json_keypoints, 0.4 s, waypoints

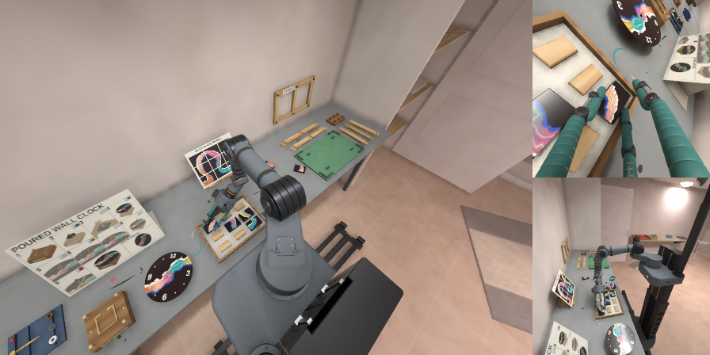R 503 74 43, -1 75 -66, 0 66 75, 60. Base. Head -41 52. Camera -3 119 956, 47 -41 -78, -65 -76 0
{"arm": {"points": [503.5, -16.7, 121.5, 502.9, 47.5, 12.4, 502.9, 100.1, 72.8]}, "base": [0.0, 0.0, 0.000], "head": [-0.714, 0.901]}

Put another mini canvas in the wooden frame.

{"arm": {"points": [502.7, -16.0, 121.3, 502.1, 42.3, 6.1, 503.1, 105.4, 77.3]}, "base": [0.0, -0.1, 0.000], "head": [-0.711, 0.901]}
